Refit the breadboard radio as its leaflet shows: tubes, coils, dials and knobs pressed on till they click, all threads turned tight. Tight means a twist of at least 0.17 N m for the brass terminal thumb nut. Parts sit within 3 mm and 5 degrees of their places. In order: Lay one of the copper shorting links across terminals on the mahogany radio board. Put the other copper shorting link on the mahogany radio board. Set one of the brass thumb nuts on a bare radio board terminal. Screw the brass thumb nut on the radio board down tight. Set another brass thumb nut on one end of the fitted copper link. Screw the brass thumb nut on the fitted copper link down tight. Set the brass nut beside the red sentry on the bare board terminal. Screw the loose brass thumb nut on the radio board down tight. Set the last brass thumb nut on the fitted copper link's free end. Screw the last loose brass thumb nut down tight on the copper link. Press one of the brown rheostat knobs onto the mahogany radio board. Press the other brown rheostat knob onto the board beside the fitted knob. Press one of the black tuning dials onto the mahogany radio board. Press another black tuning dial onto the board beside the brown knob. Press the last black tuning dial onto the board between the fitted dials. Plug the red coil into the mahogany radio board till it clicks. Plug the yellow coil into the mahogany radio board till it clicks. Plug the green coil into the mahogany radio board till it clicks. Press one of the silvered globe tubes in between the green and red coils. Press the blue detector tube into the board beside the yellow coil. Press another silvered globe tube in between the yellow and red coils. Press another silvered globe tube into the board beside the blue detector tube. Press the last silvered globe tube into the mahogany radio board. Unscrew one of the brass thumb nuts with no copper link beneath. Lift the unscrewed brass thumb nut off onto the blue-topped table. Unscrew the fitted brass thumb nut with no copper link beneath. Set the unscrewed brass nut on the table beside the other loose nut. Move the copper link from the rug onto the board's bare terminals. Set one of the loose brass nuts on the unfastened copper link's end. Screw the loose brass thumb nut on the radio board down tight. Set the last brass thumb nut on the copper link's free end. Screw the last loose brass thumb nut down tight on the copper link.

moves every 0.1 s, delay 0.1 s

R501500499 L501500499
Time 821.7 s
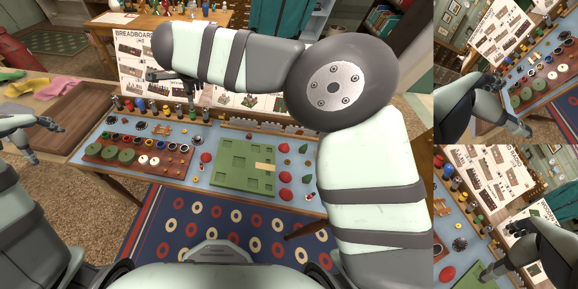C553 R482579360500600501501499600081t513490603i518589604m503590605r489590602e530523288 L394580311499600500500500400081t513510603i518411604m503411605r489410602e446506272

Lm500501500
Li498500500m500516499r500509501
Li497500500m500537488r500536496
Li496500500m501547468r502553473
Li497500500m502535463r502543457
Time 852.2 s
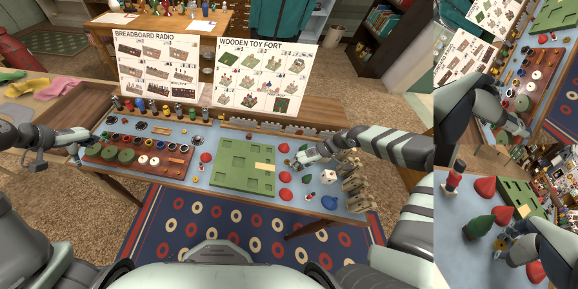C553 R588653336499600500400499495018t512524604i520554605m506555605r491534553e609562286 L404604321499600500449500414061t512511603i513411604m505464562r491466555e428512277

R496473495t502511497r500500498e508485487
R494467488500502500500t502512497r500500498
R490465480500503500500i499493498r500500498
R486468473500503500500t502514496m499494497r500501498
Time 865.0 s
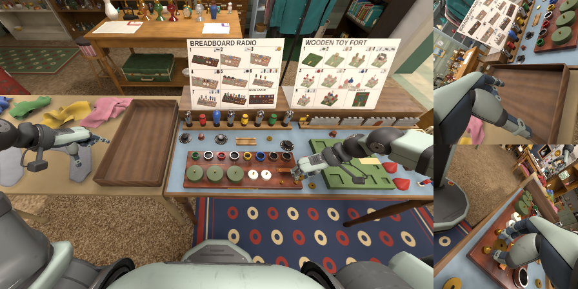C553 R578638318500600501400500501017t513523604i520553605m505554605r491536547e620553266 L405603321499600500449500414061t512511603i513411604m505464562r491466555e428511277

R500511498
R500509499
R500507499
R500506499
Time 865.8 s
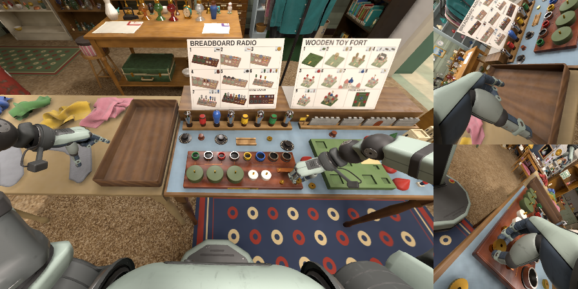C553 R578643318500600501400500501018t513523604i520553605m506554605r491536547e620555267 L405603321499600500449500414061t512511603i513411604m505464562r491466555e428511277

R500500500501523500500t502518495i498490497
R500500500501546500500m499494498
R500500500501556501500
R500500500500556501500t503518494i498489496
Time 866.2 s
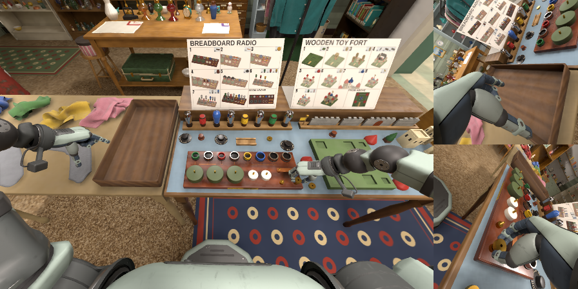C553 R578643318500600502410499543017t512524604i519554605m506554605r491536547e625561257 L405603321499600500449500414061t512511603i513411604m505464562r491466555e428512277

R500501500500556500500
R500501500501553500500
R500500500501534500500
hold
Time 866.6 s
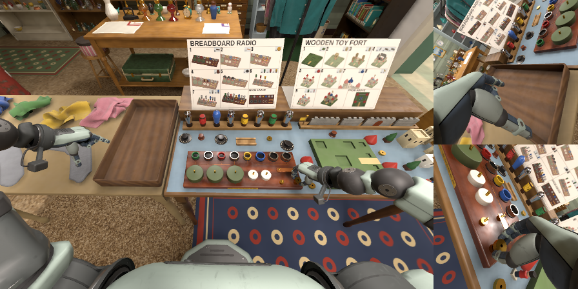C553 R578643318499600502465498594017t512524604i519553605m505554605r491536547e628573243 L405603321499600500449500414061t512511603i513411604m505464562r491466555e428512277

R501500501500502500500
hold
R500500500
R500500500500502499500
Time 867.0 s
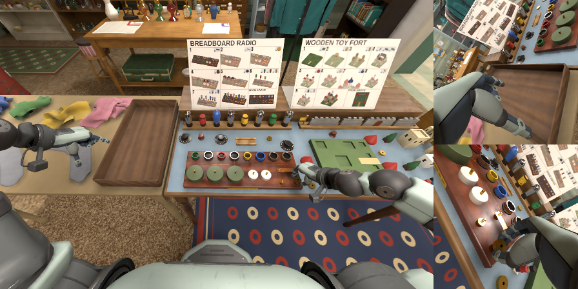C553 R578643319499600502469498595017t512523604i519553605m505554605r491536547e628573244 L405603321499600500449500414061t512511603i513411604m505464562r491466555e428512277

R500500500500515499500
R501500499500529500500
R501500498500535500500e490465541
R501500498500534500500
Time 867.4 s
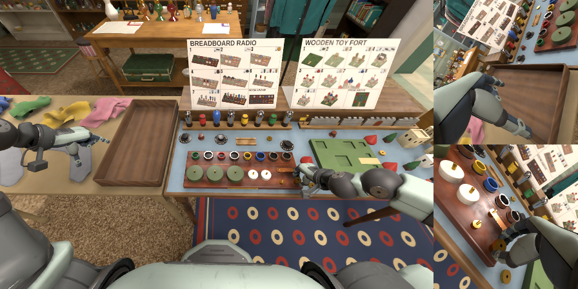C553 R578643318499600501496499600017t513524604i519554605m505554605r491536547e627568249 L405603321499600500449500414061t512511603i513411604m505464562r491466555e428512277

R500500498500530500500
R500500498500528500500
R500500499500527500500
R500500499501520500500t502517495m500493497
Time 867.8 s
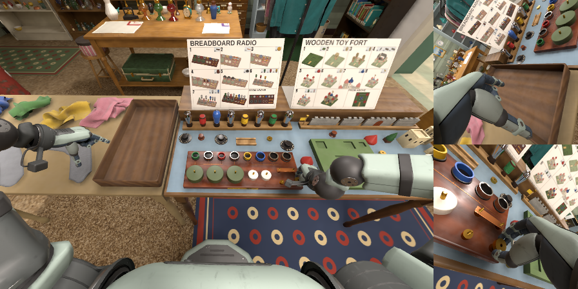C553 R578643318499600501542499591017t513524604i519554605m505554605r491536547e611548279 L405603321499600500449500414061t512511603i513411604m505464562r491466555e428511277

hold
hold
hold
R501500498499514500500
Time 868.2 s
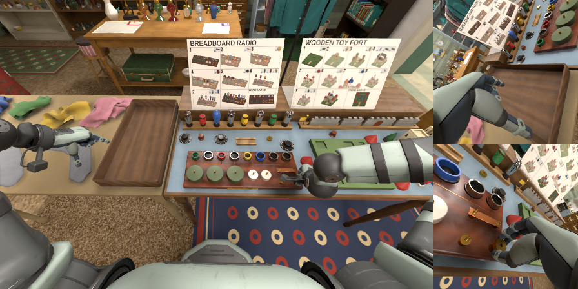C553 R578643318499600502549499587017t513524604i519554605m506554605r491536547e606546284 L405603321499600500449500414061t512511603i513411604m505464562r491466555e428511277

R500500498500527500500e455491536
R499500498500533499500
R500500498500540500500e443486528
R500500498501549501500e435479522
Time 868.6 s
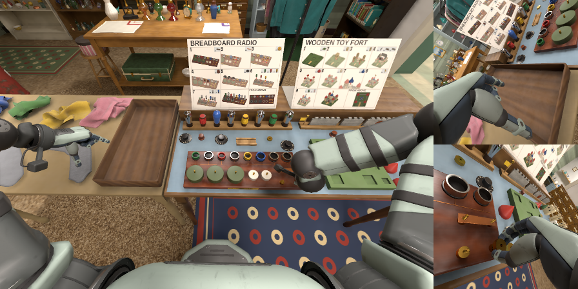C553 R578643317499600501577500563017t513524604i519554605m506554605r491536547e592544294 L405603321499600500449500414061t512511603i513411604m505464562r491466555e428511277

R500499498501555500500
R499500498500557500500e468497509
R499500498500558501500
R499500498500557501500
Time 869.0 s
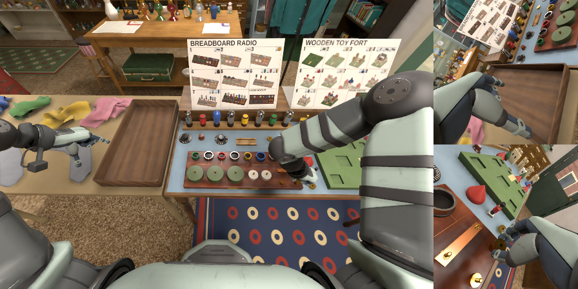C553 R578644317499600501599501489017t513524604i519554605m506554605r491536547e572539301 L405604321499600500449500414061t512511603i513411604m505464562r491466555e428512277

R499500498500557501500e500510504
R499500499500557501500
R499500499500556500500t500518494i499489497
R499500499500556501500e522513499
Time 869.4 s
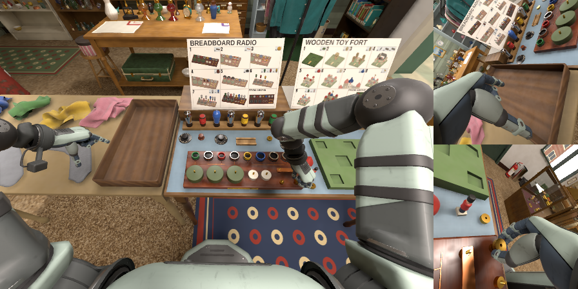C553 R578643318500600502558502419017t513524604i519554605m506554605r491536547e572543303 L405603321500600500449500414061t512511603i513411604m505464562r491466555e428511277

R499500499499542501500
R499500499499520501500
hold
hold
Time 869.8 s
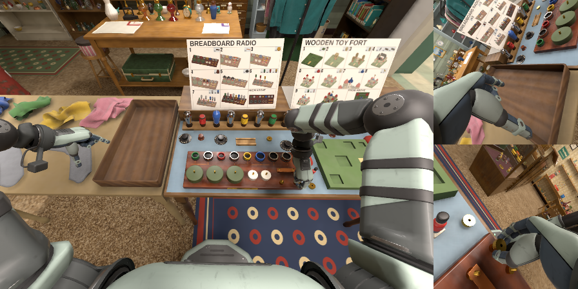C553 R578644318500600501513501401017t512524604i520554605m506554605r491536547e579548303 L405604321499600500449500414061t512511603i513411604m505464562r491466555e428512277

Rt503516495
R499500498500498500500t501508498i499495499m500497499
R499500498500497500500t499500500i500501500m500500501
R499500498501493500500t499500500m500501500
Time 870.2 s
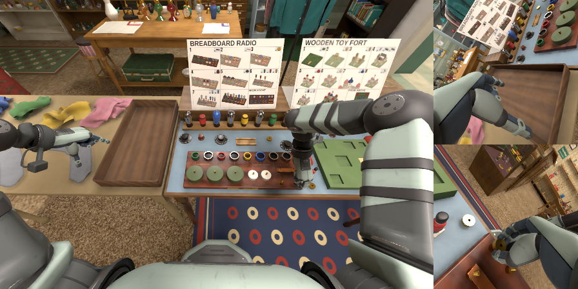C553 R578644318500600501513501401018t512523605i520554606m506554605r491536547e579548303 L405604321499600500449500414061t512511603i513411604m505464562r491466555e428512277

R499500498501486500500t499500500i500501500
R499500498500470500500t500500499i500501500m500501500
R500501498500455500500t500499500i500501500m500502500
R501500499500448500500t500495500i500506500m500505500r500500501
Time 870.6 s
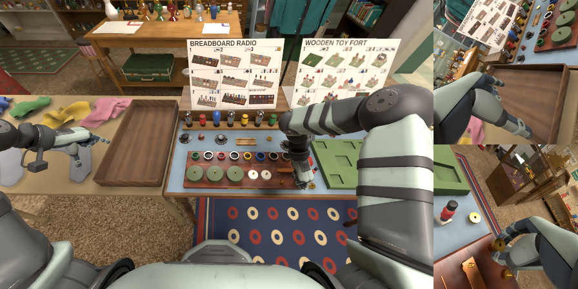C553 R578644317499600501544501410022t512521604i520556606m506555605r491536547e575546303 L405604321499600500449500414061t512511603i513411604m505464562r491466555e428512277

R501500499500448500500t500494500i499508499m500506500r500499504
R501501498500447499500t501496500i500506499r500499504
R501501498500447499500i500502500r500499505
R501500499500447500500i500499500r500499504
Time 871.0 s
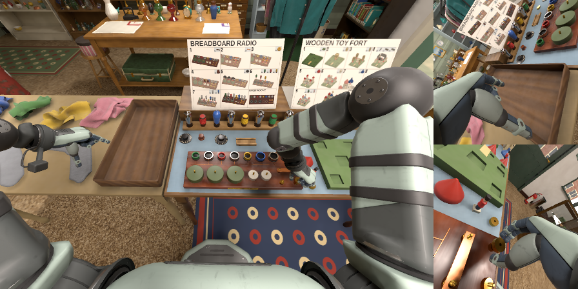C553 R578644317499600500594501467033t512516605i520563605m506561605r491535551e566538302 L405604321499600500449500414061t512511603i513411604m505464562r491466555e428512277

R501500500500447500500r500499504
R501501500501447500500i500499500
R501501500501448500500e521493491
R501501500501456500500
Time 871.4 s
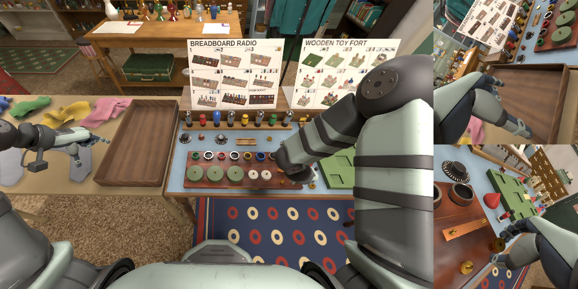C553 R578644317499600500591501542033t513516605i520562605m506562605r491534555e564533300 L405604321500600500449500414061t512511603i513411604m505464562r491466555e428512277

R501501500501463500500
R501500500500466500500
R501500500500468500500
R501501499500471500500
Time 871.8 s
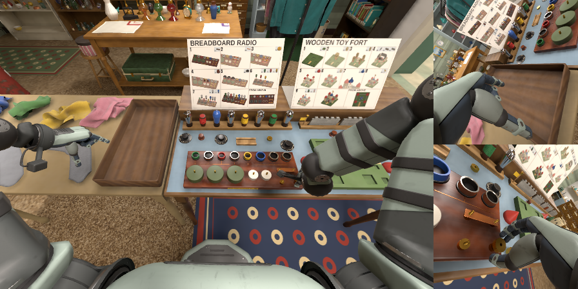C553 R578643317499600501555500583033t513516605i520562605m506562605r491534555e580531294 L405603321500600500449500414061t512511603i513411604m505464562r491466555e428511277

R501501499500472500500
R501501500500471500500e551509456
R500501500500468500500e533504464
R499500501500465500500e518499474
